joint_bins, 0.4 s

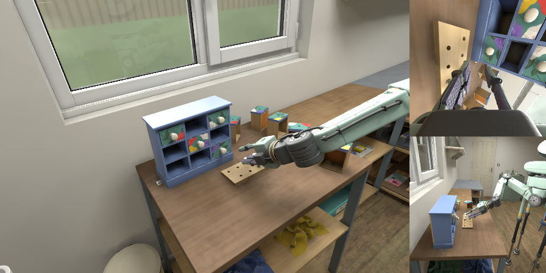R joints 103 110 -103 132 29 -59 -1, 662 -363 87, 66 -56 -50, 49 -18 85, 30. Torso joints 572. Base. Camera 562 281 528, 31 -82 -48, -95 -30 -10

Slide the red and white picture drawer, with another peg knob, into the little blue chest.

139 125 160 99 241 130 31 64 128 128 128 128
